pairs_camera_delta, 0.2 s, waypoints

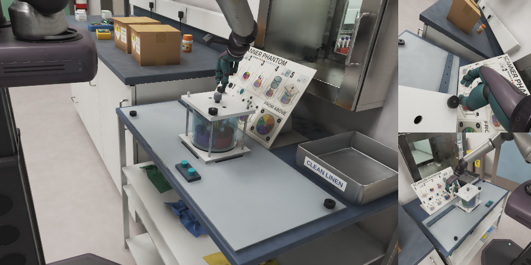R 81 -172 1151, -8 87 49, -18 -49 85, 27, tips 13 30 123, 24 72 126, 7 73 125, -10 40 66, -21 39 60. Base. Camera 1317, 6 -89 -44

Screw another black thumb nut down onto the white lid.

position x=+0 y=+8 z=-14 grip=+10 thumb thumb_x=+0 thumb_y=-10 thumb_z=+2 index index_x=+0 index_y=+0 index_z=+0 middle middle_x=+0 middle_y=+0 middle_z=+0 little little_x=+0 little_y=+0 little_z=+0 | base forward=+0 left=+0 turn_left=+0.0
